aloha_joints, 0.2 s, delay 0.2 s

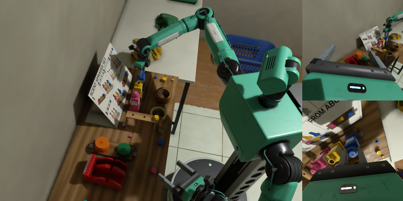R joints 55 96 -73 106 -92 72 54, 405 -605 154, 0 0 -100, -69 -73 0, 31. L joints 25 35 -1 136 -101 63 -29, 497 152 444, 52 -85 -13, -82 -44 -38, 110. Torso joints 720. Camera 766 530 1426, -23 -57 -79, -96 25 9
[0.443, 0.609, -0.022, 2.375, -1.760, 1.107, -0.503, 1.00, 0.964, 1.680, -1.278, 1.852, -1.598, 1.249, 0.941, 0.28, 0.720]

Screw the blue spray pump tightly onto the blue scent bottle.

[0.445, 0.609, -0.023, 2.375, -1.760, 1.108, -0.502, 1.00, 1.015, 1.677, -1.326, 1.852, -1.603, 1.254, 1.802, 0.19, 0.720]
